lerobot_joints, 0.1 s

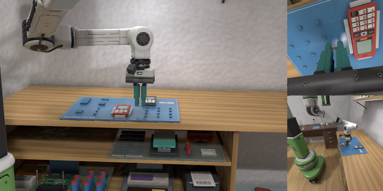R joints -57 64 99 110 -63 -90 -68, 707 -32 43, 0 0 -100, -21 98 0, 12. Torso joints 447. Base. Camera -453 -466 366, 91 33 -23, 34 -94 1
{"j1.pos": -56.6, "j2.pos": 64.3, "j3.pos": 99.3, "j4.pos": 109.9, "j5.pos": -62.5, "j6.pos": -90.4, "j7.pos": -67.5, "grip.pos": 13, "t1.pos": 446.6, "forward.pos": 0.0, "left.pos": 0.0, "turn_left.pos": 0.0}

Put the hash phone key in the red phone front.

{"j1.pos": -62.5, "j2.pos": 64.8, "j3.pos": 102.3, "j4.pos": 115.6, "j5.pos": -62.0, "j6.pos": -90.6, "j7.pos": -69.9, "grip.pos": 11, "t1.pos": 446.4, "forward.pos": 0.0, "left.pos": 0.0, "turn_left.pos": 0.0}
